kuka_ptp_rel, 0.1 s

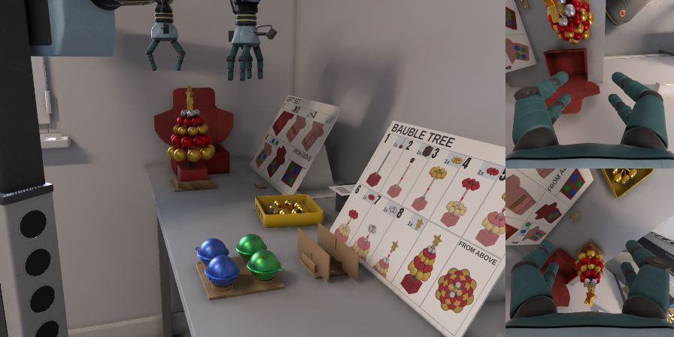R joints 96 51 -95 97 -86 89 41, 500 -233 1112, 0 0 -100, -100 -9 0, 100, tips 19 -58 131, 19 58 131, -19 58 131, -19 -58 131. L joints 94 25 -89 82 -87 93 -168, 521 84 1131, 0 0 -100, -70 71 0, 59, tips 19 38 131, 19 -37 131, -19 -37 131, -19 38 131. Torso joints 828. Base. Camera -596 -904 1168, 83 49 -25, 51 -86 0

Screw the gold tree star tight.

END
